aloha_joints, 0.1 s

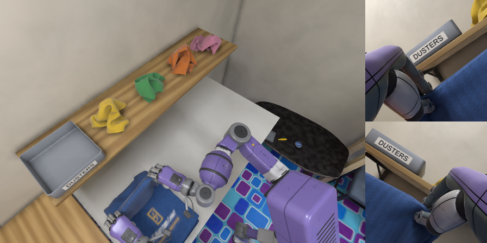R joints 135 37 -92 118 12 -92 91, 641 -105 1061, 75 -14 -64, 63 -13 76, 0, tips 24 45 122, 22 61 127, 5 55 125, -13 49 121. L joints 113 39 -65 100 19 -44 60, 717 67 1060, 72 -25 -64, -61 21 -77, 1, tips 12 -33 123, 21 -48 125, 4 -49 127, -13 -49 123. Torso joints 290. Base. Camera 457 99 1826, 16 -53 -83, -96 -29 0
[1.980, 0.680, -1.142, 1.738, 0.329, -0.764, 1.039, 0.01, 0.012, -0.033, 0.123, 0.021, -0.048, 0.125, 0.004, -0.049, 0.127, -0.013, -0.049, 0.123, 2.356, 0.651, -1.605, 2.063, 0.211, -1.599, 1.580, 0.00, 0.024, 0.045, 0.122, 0.022, 0.061, 0.127, 0.005, 0.055, 0.125, -0.013, 0.049, 0.121, 0.290, 0.000, 0.000, 0.000]

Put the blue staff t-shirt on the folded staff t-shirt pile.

[1.928, 0.735, -1.134, 1.834, 0.310, -0.798, 1.058, 0.00, 0.021, -0.073, 0.101, 0.018, -0.022, 0.110, 0.005, -0.034, 0.117, -0.012, -0.047, 0.121, 2.320, 0.647, -1.610, 2.133, 0.202, -1.662, 1.603, 0.00, 0.022, 0.078, 0.101, 0.019, 0.031, 0.113, 0.005, 0.043, 0.119, -0.013, 0.049, 0.121, 0.290, 0.000, 0.000, 0.000]
